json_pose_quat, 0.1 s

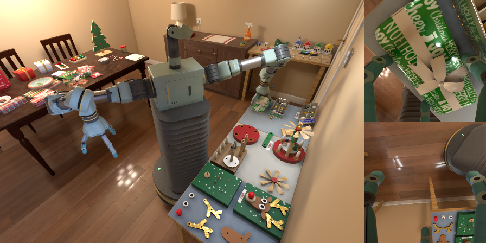R 304 -417 284, 0 0 -100, 0 100 0, 142, tips 0 -82 147, 71 41 147, -71 41 147. L -3 658 27, 0 1 -100, 86 50 1, 120, tips 0 73 147, 57 -33 148, -57 -33 147. Base. Camera 927 -237 849, -74 21 -64, 32 95 -6
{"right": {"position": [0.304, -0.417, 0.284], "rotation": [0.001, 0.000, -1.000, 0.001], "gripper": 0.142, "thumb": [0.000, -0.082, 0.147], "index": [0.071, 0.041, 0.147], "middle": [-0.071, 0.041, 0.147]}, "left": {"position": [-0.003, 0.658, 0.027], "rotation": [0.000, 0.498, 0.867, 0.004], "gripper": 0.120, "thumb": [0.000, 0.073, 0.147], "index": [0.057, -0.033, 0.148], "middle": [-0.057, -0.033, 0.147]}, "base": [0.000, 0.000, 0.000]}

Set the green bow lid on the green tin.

{"right": {"position": [0.304, -0.418, 0.284]}, "left": {"position": [0.010, 0.668, 0.062], "rotation": [0.006, 0.490, 0.872, 0.008], "gripper": 0.106, "thumb": [0.000, 0.064, 0.148], "index": [0.056, -0.027, 0.148], "middle": [-0.055, -0.027, 0.148]}}
